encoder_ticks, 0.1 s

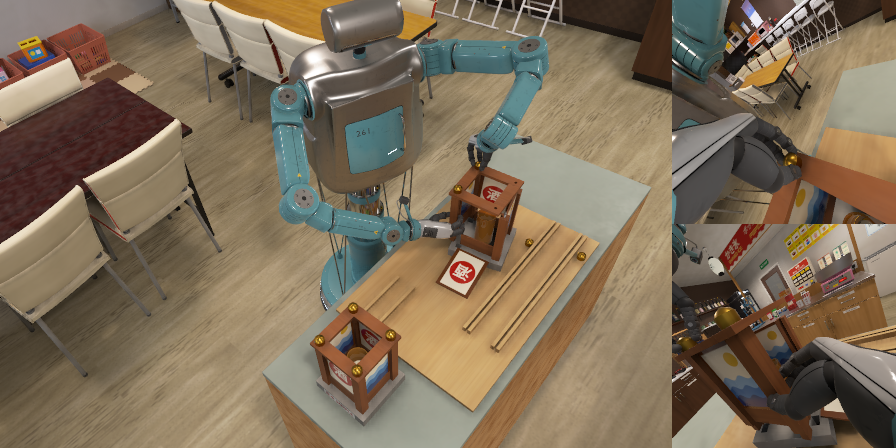R joints 68 22 -107 85 45 13 98, 411 111 961, -42 85 -31, 90 44 -1, 18, tips 15 29 124, 21 62 125, 3 63 125. L joints 110 38 -111 100 128 -102 -131, 361 218 1087, 0 0 -100, 99 -16 0, 14, tips 19 -34 124, 29 -63 126, 6 -62 125. Torso joints 381. Base. Camera 1279 -565 2101, -65 22 -73, 42 90 -10
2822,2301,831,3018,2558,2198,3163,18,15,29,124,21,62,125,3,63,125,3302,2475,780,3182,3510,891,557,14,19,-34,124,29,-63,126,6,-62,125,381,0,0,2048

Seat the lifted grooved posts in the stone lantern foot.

2843,2289,805,3006,2556,2211,3183,3,17,49,118,20,48,120,4,56,122,3305,2486,782,3190,3509,897,561,0,22,-68,107,23,-47,120,5,-45,116,381,0,0,2048
